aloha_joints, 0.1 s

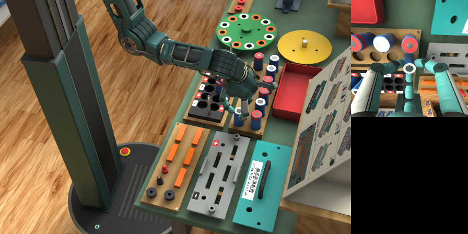R joints 19 10 88 38 -86 108, 457 -55 76, 0 0 -100, -57 -82 0, 27, tips 0 -22 153, 19 11 152, -18 11 153. Torso joints 803. Base. Camera 563 -1014 1114, -21 64 -74, 97 22 -8
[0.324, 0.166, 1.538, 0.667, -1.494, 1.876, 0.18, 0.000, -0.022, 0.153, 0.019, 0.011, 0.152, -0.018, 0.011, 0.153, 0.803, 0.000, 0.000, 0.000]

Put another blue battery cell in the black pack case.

[0.324, 0.166, 1.560, 0.667, -1.511, 1.890, 0.08, 0.000, -0.009, 0.148, 0.006, 0.003, 0.146, -0.003, 0.001, 0.145, 0.803, 0.000, 0.000, 0.000]
